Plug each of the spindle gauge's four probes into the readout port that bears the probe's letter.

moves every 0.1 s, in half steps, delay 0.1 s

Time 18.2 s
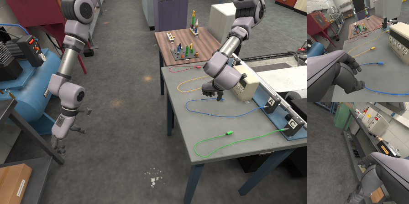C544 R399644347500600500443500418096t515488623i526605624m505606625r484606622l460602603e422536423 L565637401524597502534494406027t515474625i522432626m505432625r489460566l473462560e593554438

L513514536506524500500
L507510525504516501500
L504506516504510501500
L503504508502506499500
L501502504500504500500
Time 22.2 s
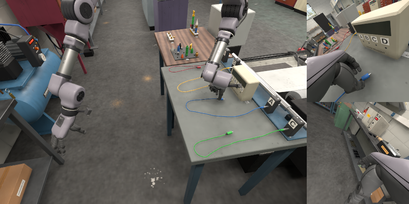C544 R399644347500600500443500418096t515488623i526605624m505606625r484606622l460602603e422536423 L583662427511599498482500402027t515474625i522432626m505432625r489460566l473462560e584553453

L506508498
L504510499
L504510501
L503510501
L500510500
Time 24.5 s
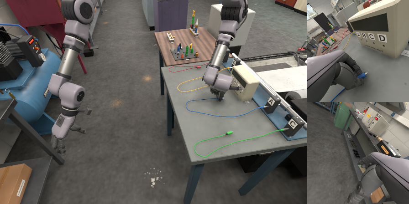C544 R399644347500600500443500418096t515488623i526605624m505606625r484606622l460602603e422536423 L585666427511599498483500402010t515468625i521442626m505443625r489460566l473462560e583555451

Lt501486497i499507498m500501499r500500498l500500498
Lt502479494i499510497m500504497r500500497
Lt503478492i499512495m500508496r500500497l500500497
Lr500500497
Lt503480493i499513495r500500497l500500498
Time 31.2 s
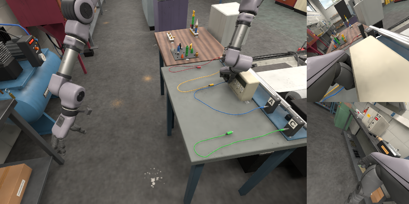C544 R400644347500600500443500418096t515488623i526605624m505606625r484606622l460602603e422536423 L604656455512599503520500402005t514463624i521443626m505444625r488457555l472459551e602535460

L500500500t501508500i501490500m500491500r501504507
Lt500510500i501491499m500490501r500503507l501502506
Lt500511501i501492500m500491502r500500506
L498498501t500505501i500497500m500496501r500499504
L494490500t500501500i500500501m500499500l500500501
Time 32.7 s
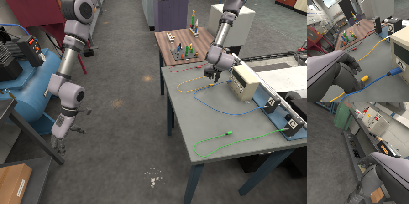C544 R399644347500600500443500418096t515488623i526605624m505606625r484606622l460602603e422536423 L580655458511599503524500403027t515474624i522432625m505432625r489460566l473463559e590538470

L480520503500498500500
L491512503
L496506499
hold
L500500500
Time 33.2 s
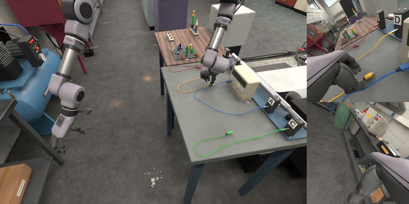C544 R399644347500600500443500418096t515488623i526605624m505606625r484606622l460602603e422536423 L576659458511599503525501403027t515474624i522432625m505432625r489460566l473463559e584542470

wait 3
L506508504
L513516506
L517522506
L517524506
L511522507
L506518504
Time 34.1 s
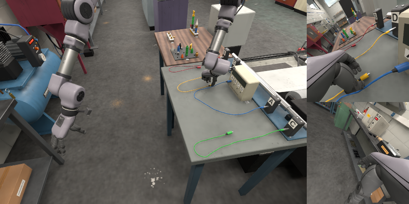C544 R399644347500600500443500418096t515488623i526605624m505606625r484606622l460602603e422536423 L579663459511599503525501403027t515474624i522432625m505432625r489460566l473463559e584544467

L503516501
L499514498
hold
L499504498
Lt500497500i500503500m500502501
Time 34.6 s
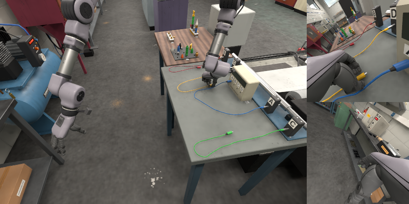C544 R399644347500600500443500418096t515488623i526605624m505606625r484606622l460602603e422536423 L580666460511599504525501403027t515474624i522432625m505433624r489460566l473463559e583546465

Lt500495500i500505500m500503501
hold
Lt500496500i500505500m500504501
Lt500496500i500505500m500504501
Li500505500m500504501
Lt500496500i500505500m500504500
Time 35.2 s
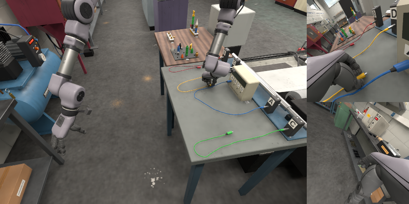C544 R399644348500600500443500418096t515488623i526605624m505606625r484606622l460602603e422536423 L580666460510599504525501403016t515469624i522439625m505436625r489460566l473463559e583546465

Lt500496500i499505500m500504500
Lt500501500i500500499m500504501
Li500500499m500501501
Lt501493498i500506498m500501499r500500499
Lt501484495i499509498m500503498r500500497l500500498
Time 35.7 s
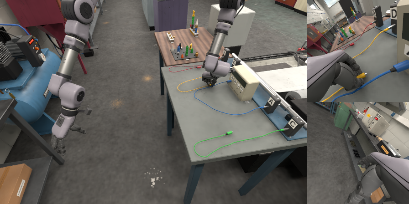C544 R399644348500600500443500418096t515488623i526605624m505606625r484606622l460602603e422536423 L580666460511599504525501403012t515468625i521441625m505441625r489460566l473463559e583546465

Lt502479493i499512497m500506497
Lr500500497l500500497
Li499511496r500500497
Ll500500498
Lr500500497l500500498
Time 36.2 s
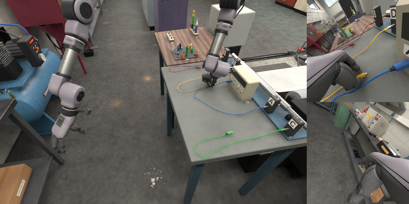C544 R399644347500600500443500418096t515488623i526605624m505606625r484606622l460602603e422536423 L580666460511599504525501403008t515465624i521442626m505441624r489460562l473463556e583546465

hold
Lr500499497l500499498
L499496498
L499484498r500499498l500499498
L505468490500502500500
L510454475500504500500r500499498l500499498
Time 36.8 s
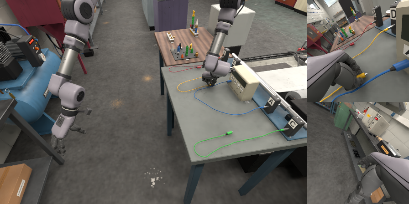C544 R399644347500600500443500418096t515488623i526605624m505606625r484606622l460602603e422536423 L580665460511599503525501403008t514465624i521443626m505441624r488459558l473462553e584545466

L520450450498506501500
L529456428500508500500
L537466408500508500500
L538478399500510500500
L535488409500508500500
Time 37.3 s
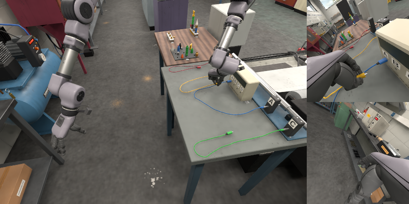C544 R399644347500600500443500418096t515488623i526605624m505606625r484606622l460602603e422536423 L586654445511599502520500402008t514465624i521443626m505441624r488458556l472461551e595540462

L531498421500508500500
L524502442
L515504460500504500500
L509502478
L505502485
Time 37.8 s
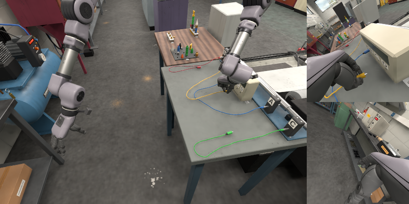C544 R399644347500600500443500418096t515488623i526605624m505606625r484606622l460602603e422536423 L593653427511599502514500401008t514465624i521443626m505441624r488458556l472461551e603542448

hold
L501500497
hold
hold
hold
hold
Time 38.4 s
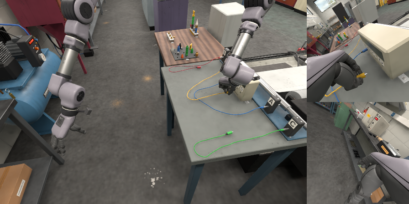C544 R399644347500600500443500418096t515488623i526605624m505606625r484606622l460602603e422536423 L593653425511599502514500401008t514465624i521443626m505441624r488458556l472461551e603543446

L510504503500498500500
L523508504500494500500
L536514506500490500500
L541514506500490500500
L537512508500492500500
L532506507500494500500
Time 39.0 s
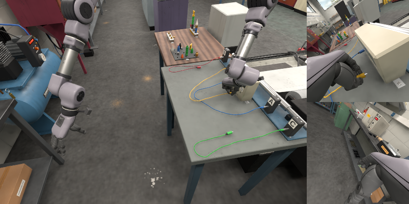C544 R399644347500600500443500418096t515488623i526605624m505606625r484606622l460602603e422536423 L600655426511599502519500402008t514465624i521443626m505441624r488458556l472461551e606541444

L525504504
L520502503
L515500501
L511500502
L511500500t504482494m500507497r500499500l500499500
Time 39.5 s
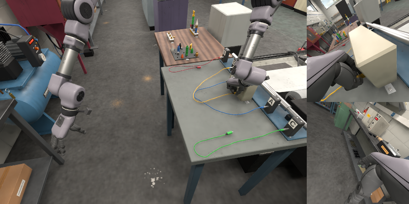C544 R399644347500600500443500418096t515488623i526605624m505606625r484606622l460602603e422536423 L606656427511599502522500402008t514465624i521443626m505441624r488458556l472461551e609540441

L511500500
L510498498
hold
hold
hold
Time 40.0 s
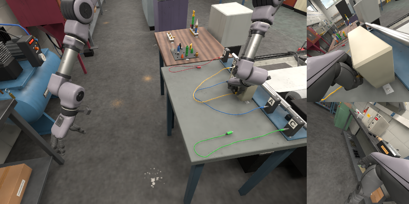C544 R399644347500600500443500418096t515488623i526605624m505606625r484606622l460602603e422536423 L607656427510599502522500402008t514465624i521443626m505441624r488457556l472460551e609539441

L513498500501500497500t506473488i499515494m500512494
L518498498501500496500t507466483i498519491m500515492
L521498499501502496500
L523498498502502495500t507466483i498521491m500516492
L526498497502502493500
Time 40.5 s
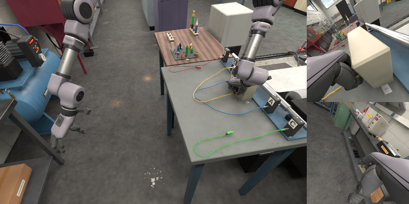C544 R399644347500600500443500418096t515488623i526605624m505606625r484606622l460602603e422536423 L608656427511599503522500402007t514464624i521442626m505441624r488457556l472460551e609539440

L524498496
hold
Lt506467483m500516492
hold
hold
L518498496
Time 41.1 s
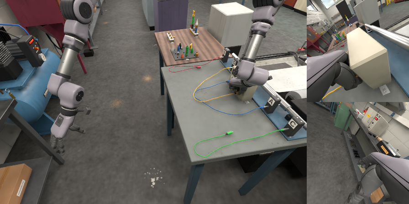C544 R399644348500600500443500418096t515488623i526605624m505606625r484606622l460602603e422536423 L609656427513599503522500402006t513463623i521442626m505440625r488457556l472460551e609539440

L512500498499502498500
L506500498498502501500
L502500499
L497502499499500503500
L494502500
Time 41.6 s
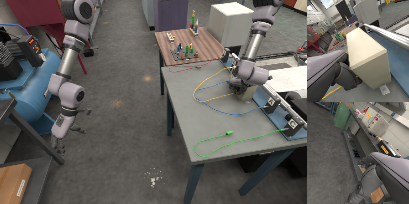C544 R399644347500600500443500418096t515488623i526605624m505606625r484606622l460602603e422536423 L609656427512599503522500402006t513463623i521442626m505440625r488457556l472460551e609539440

L494502500
hold
hold
L496502499t503482493i499511496m500508496
L497502499t499500500i500501500m500501500
Lt500501500i500499500m500499500
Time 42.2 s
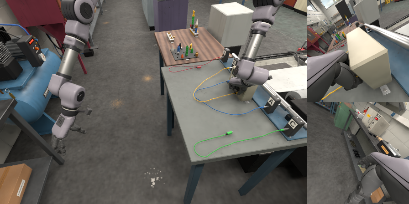C544 R400644347500600500443500418096t515488623i526605624m505606625r484606622l460602603e422536423 L609656427512599503522500402007t513464624i521442626m505441625r488457556l472460551e609539441

hold
L497500499t500500499i500499500m500499500
L497498499m500499500
L494488500t500504500i500495500m500495500
L488476496t501508500i501490499m500493500r500502505l500501504
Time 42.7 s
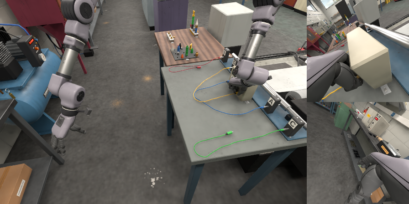C544 R399644347500600500443500418096t515488623i526605624m505606625r484606622l460602603e422536423 L608656427511599502522500402012t513466624i522440626m505439625r488457556l472460551e609539441

L478464487t501506501i501493499r500503506l501502505
L470464471t501501500i500499499m500499500r500502507l501502506
L462476444t501502501i500499500m500498501r500501505l500501504
L455490418t501502500m500499500r500500504l500501503
L452500405m500499500
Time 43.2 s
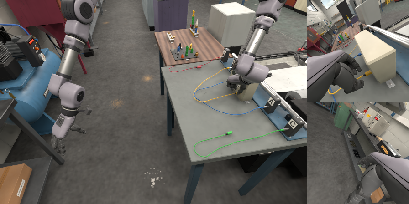C544 R399644348500600500443500418096t515488623i526605624m505606625r484606622l460602603e422536423 L602649421512599502522500402023t514472624i522433625m505433625r489460563l473462557e613536439

L451504401l500500501
L450506399r500500501
L450510399
L451516401
L451522401500502500500
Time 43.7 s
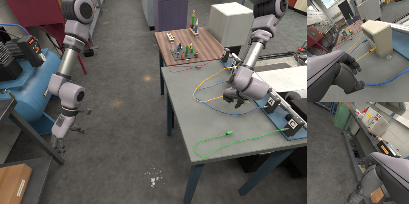C544 R399644347500600500443500418096t515488623i526605624m505606625r484606622l460602603e422536423 L588650393511599503522500402027t515474624i522432626m505432625r489460566l473462559e601550421

L449526402
L453528406
L460526419
L468522435
L477516455498500501500
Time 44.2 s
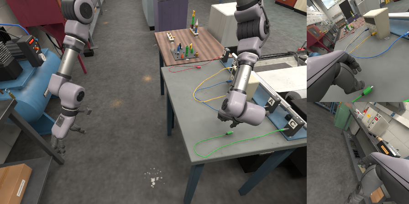C544 R399644347500600500443500418096t515488623i526605624m505606625r484606622l460602603e422536423 L577656371511599503521501402027t515474624i522432626m505432625r489460566l473462559e585560407

L485512469
L493506481
L496504489
hold
hold
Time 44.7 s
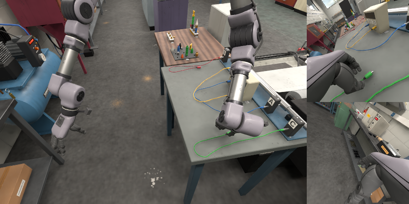C544 R399644347500600500443500418096t515488623i526605624m505606625r484606622l460602603e422536423 L574659363511599502521500402027t515474624i522432626m505432625r489460566l473462559e576562399

hold
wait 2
L506506504500496500500
L511514507500490500500
L517520511500486500500
L518522508500486500500
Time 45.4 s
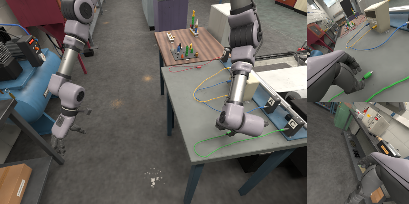C544 R399644347500600500443500418096t515488623i526605624m505606625r484606622l460602603e422536423 L575660364511599503524500403027t515474624i522432626m505432625r489460566l473462559e576562399

L515520507500488500500
L508518504
L503518503
L500518500
hold
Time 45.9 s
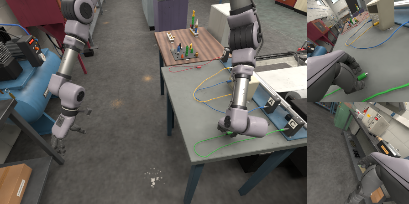C544 R399644347500600500443500418096t515488623i526605624m505606625r484606622l460602603e422536423 L578666366510599504532500405027t515474624i522432626m505432625r489460566l473462559e573562395

Lt500499500i500502500m500501501
L500506500t500496500i499506500m500503501
hold
Li499506500m500503501
Lt500496500i499506500m500503501
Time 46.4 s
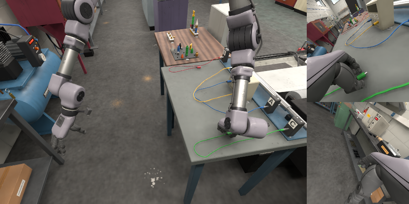C544 R399644347500600500443500418096t515488623i526605624m505606625r484606622l460602603e422536423 L578666366510599504532500405021t515472624i522437626m505433624r489460566l473462559e573562395

Li499506500m500503501
Lt500496500i499506499m500503501
Lt500496500i499507499m500503501
Lt500501500i500503500m500503501
Lt500501500i500501500m500503501
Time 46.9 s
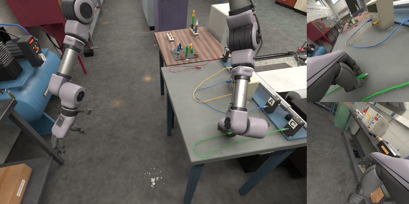C544 R399644347500600500443500418096t515488623i526605624m505606625r484606622l460602603e422536423 L578666366510599504532500405014t515469624i521444626m505436624r489460566l473462559e574562395

Lm500503501
Lm500503501
Lm500503501
Lm500503501
Lm500503501
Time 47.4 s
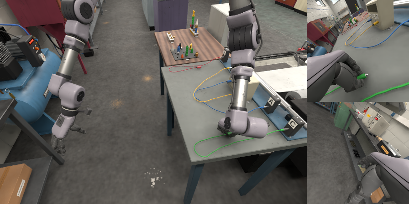C544 R399644347500600500443500418096t515488623i526605624m505606625r484606622l460602603e422536423 L578666366510599504532500405012t515470624i521444626m505442624r489460566l473462559e574562395

Lm500503501
Lt500499500i500502499m500498501
Lt501492498i500505498m500501500r500500499
Lt502485496i499508497m500503498r500500497l500500497
Lt502480494i499510496m500507497
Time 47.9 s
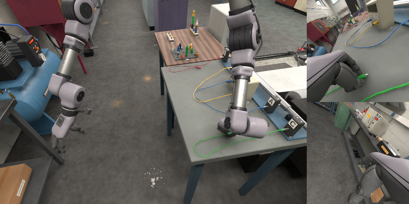C544 R399644347500600500443500418096t515488623i526605624m505606625r484606622l460602603e422536423 L578666366510599503532500405010t515469624i521445625m505443624r489460566l473462559e574562395

Lt502482494r500500497
Li499511496r500500497l500500498
Ll500500498
Lr500500497l500500498
hold
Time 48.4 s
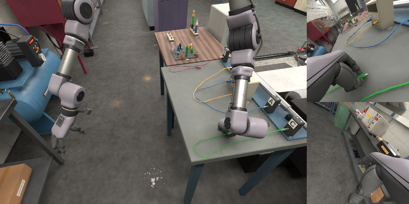C544 R399644347500600500443500418096t515488623i526605624m505606625r484606622l460602603e422536423 L578666366510599503532500405007t515467624i521445625m505444624r489460560l473462554e573562395

L499504503r500499497l500499498
L499494503
L498480507
L504464522t502486496i499510497m500505498r500499498l500499498
L511458543500502500500t502488497i499509497m500504499
L517460570500506500500t502486496i499510496m500505498
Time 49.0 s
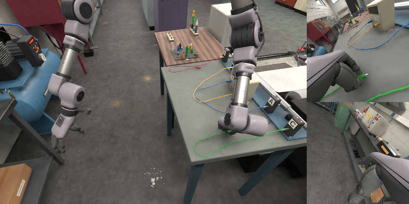C544 R399644347500600500443500418096t515488623i526605624m505606625r484606622l460602603e422536423 L578662367511599503532500405007t515467624i521445626m505444624r488459557l473461552e579561400

L518466591503508501500t502484495m500506497r500499499l500499499
L520472601503508501500t503482494i499511496
L521478603501508502500
L522484607500510500500
L522488607500510500500t502488497i499508497m500503499
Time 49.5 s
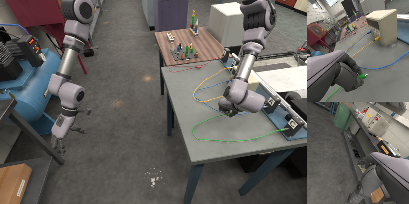C544 R399644347500600500443500418096t515488623i526605624m505606625r484606622l460602603e422536423 L583654390511599503525500403007t514467624i521445626m505444624r488457556l472460550e597554421

L521492605500508500500
L523498602501506502500
L523502602503508501500t502488496m500504498
L521502599500508500500
L518502589500506500500
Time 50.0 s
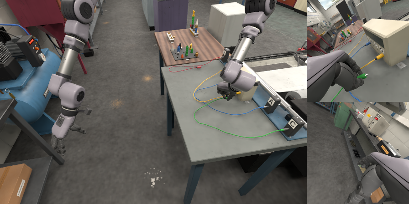C544 R399644347500600500443500418096t515488623i526605624m505606625r484606622l460602603e422536423 L589652419511599502517501401008t514468624i521445626m505444625r488457556l472460550e602544444

L515502571500504500500
L509502548500504500500
L507502531
L505500519
L503500509
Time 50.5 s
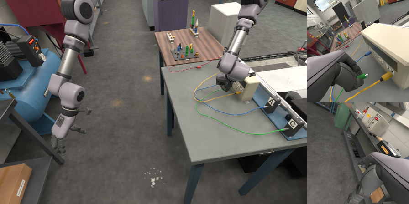C544 R399644347500600500443500418096t515488623i526605624m505606625r484606622l460602603e422536423 L592653433511599502514500401008t514468624i521445626m505444624r488457556l472460550e602541452

L499500503500502500500
hold
hold
hold
hold
L510504503500496500500
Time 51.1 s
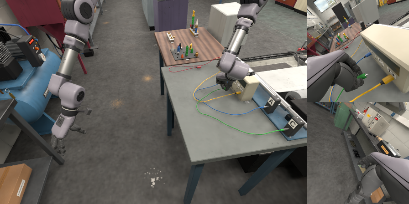C544 R399644347500600500443500418096t515488623i526605624m505606625r484606622l460602603e422536423 L592653435511599502513500401008t514468624i521445626m505444624r488457556l472460550e601541453

L521508505500492500500
L534512507500488500500
L539516507500486500500
L537512508500488500500
L530508506500492500500
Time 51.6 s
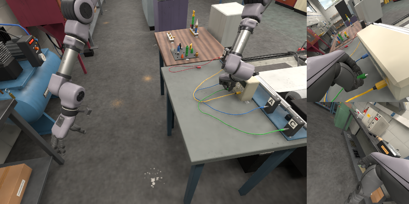C544 R399644347500600500443500418096t515488623i526605624m505606625r484606622l460602603e422536423 L599656436511599503522500402008t514468624i521445626m505444624r488457556l472460550e605539449

L524504506
L520502503500498500500
L518498502
L513498502
L511500500
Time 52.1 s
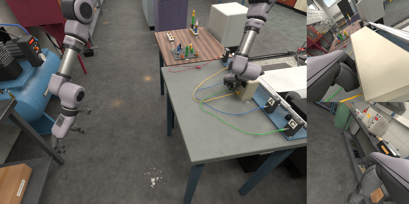C544 R399644347500600500443500418096t515488623i526605624m505606625r484606622l460602603e422536423 L604656437510599503525500403008t514468624i521445626m505444624r488457556l472460550e607538448

L512500498
L510498498t503487496i499509496
Lt503486496i499510496m500506497
Lt503484495i499511495m500507496
hold
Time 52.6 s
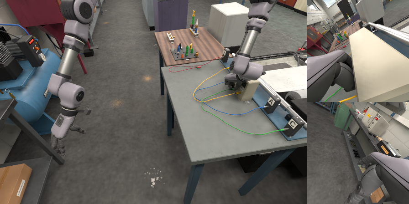C544 R399644347500600500443500418096t515488623i526605624m505606625r484606622l460602603e422536423 L605656437510599503525500403008t514467624i521445626m505444624r488457556l472460550e608537447

Lt504480493i499513495m500509496
L513498500501500497500t506469487i498519492m500514493r500500501l500500501
L518498498501500496500t506467485i498520491m500515492
L522498496502502495500t506467484i498521490m500516491
L524498496502502493500i498522490
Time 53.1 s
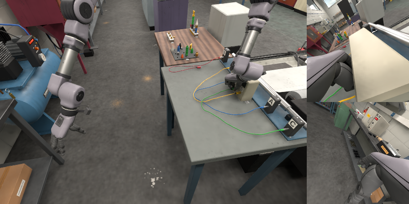C544 R399644347500600500443500418096t515488623i526605624m505606625r484606622l460602603e422536423 L606656437511599503525500403006t514466624i521445626m505444624r488457556l472460551e608537447

L526498497t506468485r500500499l500500499
L524498496
L525496497501502496500
Lt505467484i498522490m500516492
L525498497
